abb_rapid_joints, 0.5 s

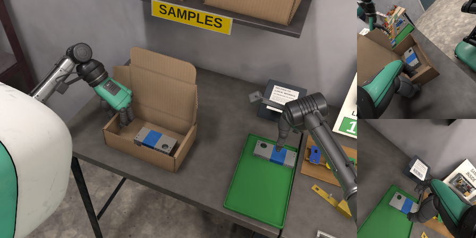R joints 87 49 -85 80 63 -56 37, 652 -262 938, 0 0 -100, 100 1 0, 64, tips 15 7 124, 24 87 126, 7 86 125, -10 40 66, -21 39 60. L joints 47 21 -17 75 65 -99 -71, 544 174 884, 3 1 -100, 1 100 1, 4, tips 13 -37 123, 22 -56 124, 5 -56 124, -10 -44 55, -22 -42 51. Torso joints 261. Base. Camera 36 -227 1549, 64 27 -71, 42 -91 3
T_ROB_R: MoveAbsJ [87.3,48.9,-85.2,79.9,63.1,-55.9,37.4], vmax, fine, tool0;
T_ROB_R: g_MoveTo 64.4;
T_ROB_R: Set_thumb [15.0,7.1,124.4];
T_ROB_R: Set_index [23.7,86.6,125.7];
T_ROB_R: Set_middle [6.6,86.4,125.3];
T_ROB_R: Set_ring [-10.0,40.1,66.1];
T_ROB_R: Set_little [-21.2,38.7,59.7];
T_ROB_L: MoveAbsJ [47.0,21.4,-17.1,74.9,65.1,-99.5,-71.3], vmax, fine, tool0;
T_ROB_L: g_MoveTo 3.6;
T_ROB_L: Set_thumb [12.9,-37.0,123.3];
T_ROB_L: Set_index [21.5,-55.5,124.4];
T_ROB_L: Set_middle [5.1,-55.6,124.2];
T_ROB_L: Set_ring [-9.9,-43.6,55.1];
T_ROB_L: Set_little [-22.0,-42.1,51.2];
Set_torso [261.4];
Set_base [0.0,0.0,0.0];

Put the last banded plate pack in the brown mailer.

T_ROB_R: MoveAbsJ [80.7,47.5,-86.3,77.3,58.8,-49.0,39.1], vmax, fine, tool0;
T_ROB_R: g_MoveTo 64.3;
T_ROB_R: Set_thumb [14.9,6.8,124.4];
T_ROB_R: Set_middle [6.6,87.1,125.4];
T_ROB_R: Set_ring [-10.1,40.2,66.0];
T_ROB_R: Set_little [-21.3,39.1,59.4];
T_ROB_L: MoveAbsJ [47.0,21.2,-17.3,73.8,64.9,-99.1,-71.9], vmax, fine, tool0;
T_ROB_L: g_MoveTo 0.0;
T_ROB_L: Set_thumb [13.3,-65.0,110.3];
T_ROB_L: Set_index [20.2,-42.6,119.1];
T_ROB_L: Set_middle [5.0,-44.2,118.0];
T_ROB_L: Set_ring [-10.1,-42.7,55.8];
T_ROB_L: Set_little [-21.4,-41.6,51.1];
Set_base [0.0,0.1,0.0];
